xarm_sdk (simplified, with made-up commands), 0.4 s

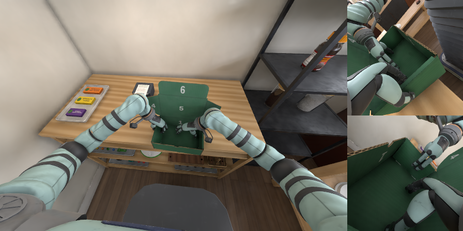R 432 -23 813, 1 3 -100, 20 98 3, 81, tips 13 -8 102, 18 89 104, 4 90 105. L 425 124 844, 0 16 -99, -1 99 16, 17, tips 12 -25 104, 17 -53 104, 3 -56 105. Base. Head 6 46. Camera 128 8 1373, 61 7 -79, 10 -99 -1
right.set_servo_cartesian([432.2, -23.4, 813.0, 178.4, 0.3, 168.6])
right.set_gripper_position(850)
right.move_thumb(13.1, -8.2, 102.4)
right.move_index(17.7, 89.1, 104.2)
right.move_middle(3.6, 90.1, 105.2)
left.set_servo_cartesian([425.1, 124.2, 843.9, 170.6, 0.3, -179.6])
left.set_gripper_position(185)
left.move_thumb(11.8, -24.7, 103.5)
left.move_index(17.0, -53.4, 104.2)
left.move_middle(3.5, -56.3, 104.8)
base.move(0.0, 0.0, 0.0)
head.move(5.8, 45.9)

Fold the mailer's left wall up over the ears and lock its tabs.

right.set_servo_cartesian([433.2, -25.2, 804.3, 179.0, 0.1, 168.3])
right.move_thumb(12.6, -6.1, 103.4)
right.move_index(17.3, 89.2, 104.4)
right.move_middle(1.9, 85.9, 107.0)
left.set_servo_cartesian([425.5, 127.6, 843.6, 170.5, 0.1, -179.4])
left.set_gripper_position(0)
left.move_thumb(15.0, -52.4, 91.7)
left.move_index(16.9, -36.6, 97.3)
left.move_middle(4.2, -43.6, 99.8)
base.move(0.1, 0.1, 0.0)
